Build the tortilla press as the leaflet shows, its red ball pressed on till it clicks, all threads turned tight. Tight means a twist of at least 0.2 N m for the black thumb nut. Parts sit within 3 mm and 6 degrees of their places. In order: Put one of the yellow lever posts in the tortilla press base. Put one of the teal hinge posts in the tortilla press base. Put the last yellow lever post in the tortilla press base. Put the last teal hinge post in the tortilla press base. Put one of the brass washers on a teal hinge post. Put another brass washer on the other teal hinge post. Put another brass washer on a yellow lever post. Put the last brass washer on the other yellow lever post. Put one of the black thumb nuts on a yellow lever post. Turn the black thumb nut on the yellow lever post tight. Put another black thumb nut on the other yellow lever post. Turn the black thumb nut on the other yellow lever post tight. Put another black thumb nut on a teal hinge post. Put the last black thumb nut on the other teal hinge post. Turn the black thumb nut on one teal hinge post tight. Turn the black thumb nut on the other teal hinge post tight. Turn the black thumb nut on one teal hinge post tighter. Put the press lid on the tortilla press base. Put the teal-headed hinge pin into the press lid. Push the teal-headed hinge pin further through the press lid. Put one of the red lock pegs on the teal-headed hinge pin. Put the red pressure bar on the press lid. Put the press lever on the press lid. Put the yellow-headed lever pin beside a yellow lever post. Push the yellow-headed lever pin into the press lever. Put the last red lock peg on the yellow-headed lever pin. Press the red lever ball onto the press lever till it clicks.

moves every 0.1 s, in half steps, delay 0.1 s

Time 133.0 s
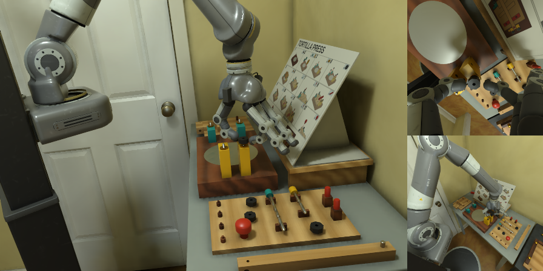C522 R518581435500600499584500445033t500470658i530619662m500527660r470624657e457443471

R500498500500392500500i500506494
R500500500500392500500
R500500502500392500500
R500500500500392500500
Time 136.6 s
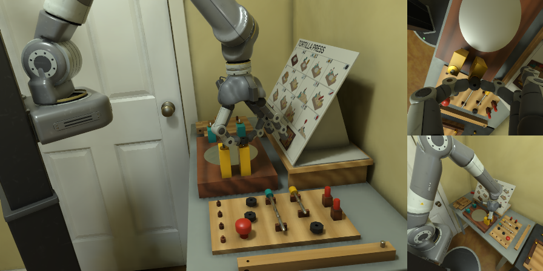C522 R518581435500600500597500523020t500476657i530601674m500520660r470602673e455441462

R500500498500612500500i500497501m500492497r500496502
R500500498500612500500i500496502r500496501
R500500498500614500500
R500500498500614500500t500504498i500496501r500498501
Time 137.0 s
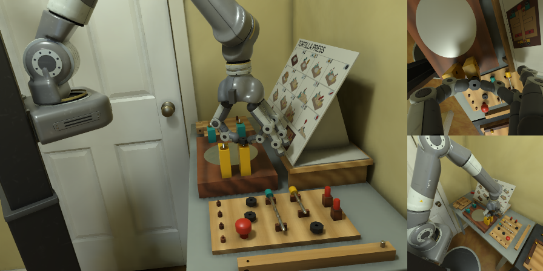C522 R518581435500600500586500449020t500476657i530598675m500520660r470597675e457442468

R500500498500612500500
R500500500500612500500
R498500500500614500500
R498500500500614500500
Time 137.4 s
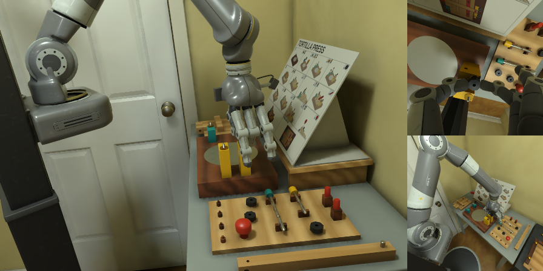C522 R518581435500600500505500400020t500475657i530594676m500519660r470595676e459447481

R500500500500614500500e515534559
R500500500500612500500
R500500500500612500500
R500500500500614500500
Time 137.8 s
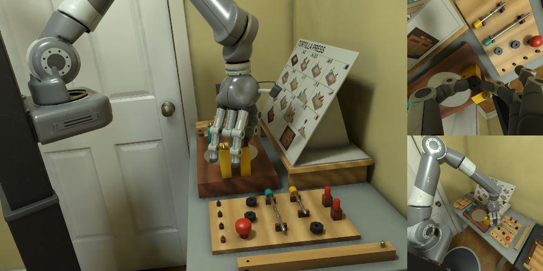C522 R518581435500600500426500432020t500475657i530594676m500519660r470595676e462454493

R500500500500614502500
R500500500500604502500
R502500500500564500500
R502500500500522500500
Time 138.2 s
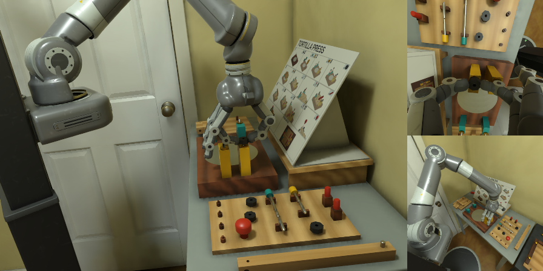C522 R518581435500600500400500506020t500476657i530594676m500520660r470595676e465464503

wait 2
Rt500503499m500494497
R500498500t500501499m500498499
Rt500499500m500501500
R500498500500490500500t500498500m500502500
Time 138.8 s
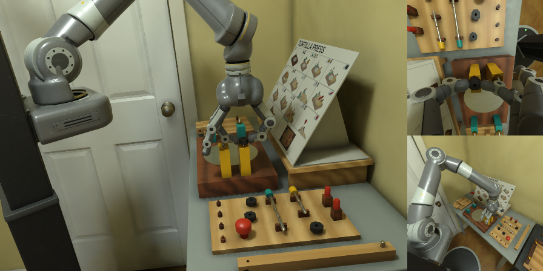C522 R518581435500600500401500511022t500476658i530594676m500521661r470595676e465464504

R500498498500452500500t500496500m500503500
R498498498500412500500t500495500m500503500
R500500498500394500500i500513493m500505499r500515492
R500500500500392502500i500517491r500517491
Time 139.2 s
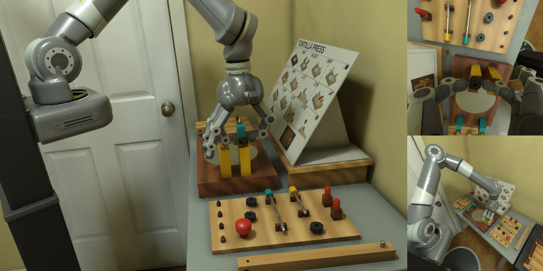C522 R518581435500600500406500465029t500472657i530594676m500524661r470595676e463456496

R500500500500392502500i500522488r500521487
R500500500500390500500i500515491m500501500r500515489
R500498500502392500500i500512491r500512490
R500498500502392500500i500507494r500508493
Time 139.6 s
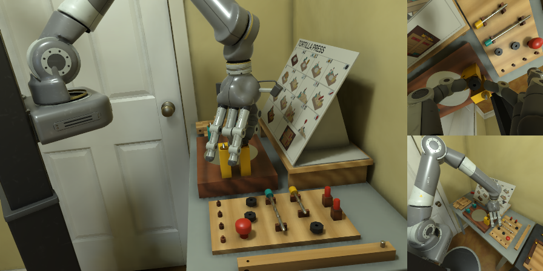C522 R518581435500600500464500407034t500470657i530618663m500527660r470617663e460448484

R502500500500392500500i500509492r500505496
R502500500500392500500i500508493r500503498
R500498500502394500500i500504497
R500500500502394500500
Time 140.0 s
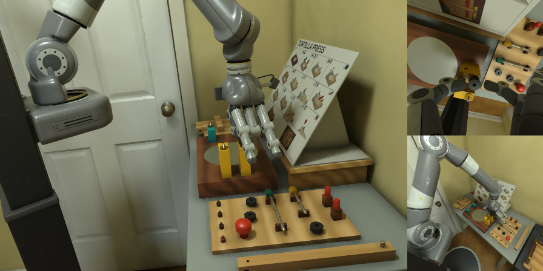C522 R518581435500600500545500411034t500470657i530624657m500528660r470625657e458444473

R500500500500392500500
R500500502500392500500
R500500502500392500500
R500500500500392500500
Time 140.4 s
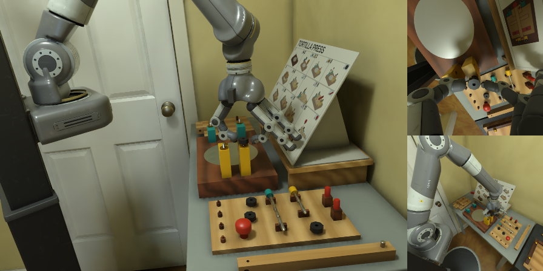C522 R518581435500600500597500474034t500470657i530625657m500528660r470625657e456441464

R500498500500394500500
R498500500500394502500
R498500500502392502500
R500500500502392500500
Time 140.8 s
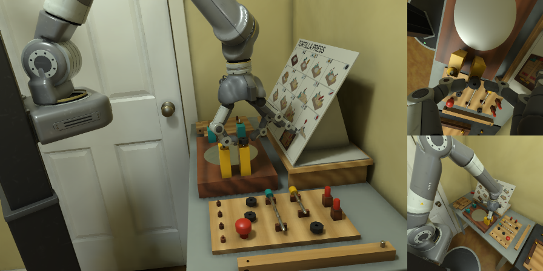C522 R518581435499600500584501554034t500470657i530625657m500528660r470625657e454440456

R500500500500392500500
R498500502500392500500
R500500502502392500500
R500500498502394500500
